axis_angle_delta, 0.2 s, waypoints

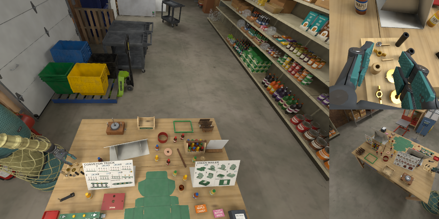R 674 -282 117, 65 -33 -69, -39 -92 6, 47. Base. Camera 1413 -907 1518, 12 65 -75, 99 -12 6

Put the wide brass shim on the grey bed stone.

position: -0.7 -4.1 -0.8; rotation: 0.02 -0.73 -0.68 8.0
base: 0.0 0.0 0.0
